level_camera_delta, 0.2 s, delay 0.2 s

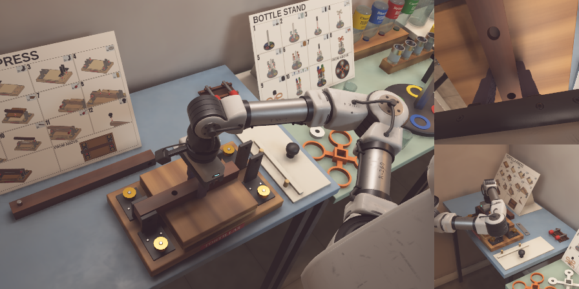R 47 787 571, 0 100 0, -55 0 83, 32. Base. Camera 1666, 9 74 66, 99 -12 0

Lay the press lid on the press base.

R500503500500500500512
